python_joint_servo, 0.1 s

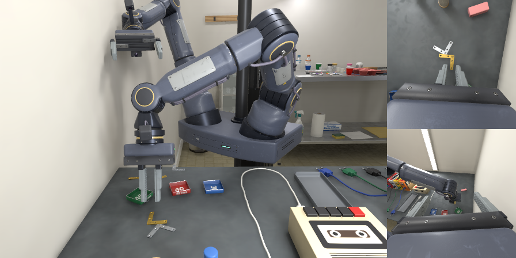R joints -13 2 1 112 54 31 93, 470 -35 355, 53 75 -39, 82 -57 1, 110. L joints 4 56 30 80 107 -65 94, 603 139 49, 26 23 -94, 65 -76 0, 20. Torso joints 449. Camera 928 558 379, -72 -62 -31, -65 76 -3
right.servo_j([-0.233, 0.044, 0.023, 1.949, 0.948, 0.539, 1.622])
right.gripper.move(0.110)
left.servo_j([0.075, 0.977, 0.530, 1.403, 1.876, -1.136, 1.642])
left.gripper.move(0.020)
torso.move(0.449)

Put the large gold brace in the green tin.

left.servo_j([0.081, 1.009, 0.512, 1.396, 1.853, -1.106, 1.654])
